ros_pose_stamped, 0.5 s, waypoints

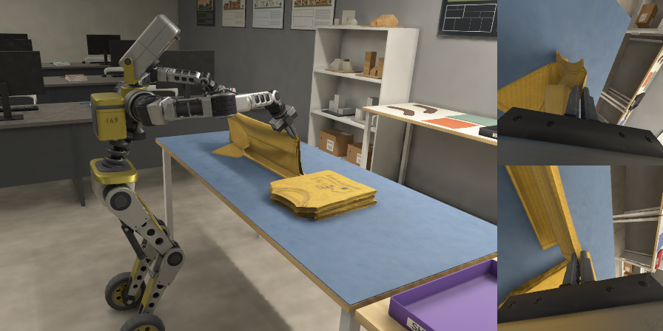R 637 -301 204, 61 3 -79, 79 4 61, 4. L 603 327 205, 61 3 -79, 79 4 61, 5. Base. Camera -315 -1735 646, 43 84 -32, 89 -45 3
right_pose: {position: {x: 0.6372, y: -0.3011, z: 0.2043}, orientation: {x: 0.652, y: 0.687, z: 0.232, w: 0.223}}
right_gripper: {position: 0.0039}
left_pose: {position: {x: 0.6032, y: 0.3272, z: 0.2051}, orientation: {x: 0.653, y: 0.685, z: 0.234, w: 0.223}}
left_gripper: {position: 0.0051}
base: {forward: 0.0000, left: 0.0000, turn_left: 0.000}

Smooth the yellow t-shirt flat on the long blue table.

right_pose: {position: {x: 0.5951, y: -0.3023, z: 0.1561}, orientation: {x: 0.649, y: 0.683, z: 0.244, w: 0.232}}
right_gripper: {position: 0.0000}
left_pose: {position: {x: 0.5607, y: 0.3269, z: 0.1563}, orientation: {x: 0.650, y: 0.682, z: 0.242, w: 0.232}}
left_gripper: {position: 0.0000}
